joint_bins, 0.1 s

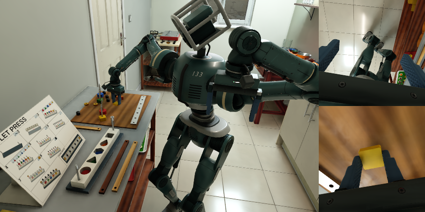R joints 65 122 -97 118 -91 58 -22, 170 -541 62, 1 1 -100, 30 -96 -1, 37. L joints 157 66 -120 104 -57 115 -111, 335 351 424, 0 0 -100, 50 -86 0, 110. Torso joints 393. Base. Camera 874 621 740, -61 -64 -47, -74 68 3

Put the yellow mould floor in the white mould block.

127 122 139 137 126 137 139 62 128 128 128 127 128 128 128 255 127 128 128 128
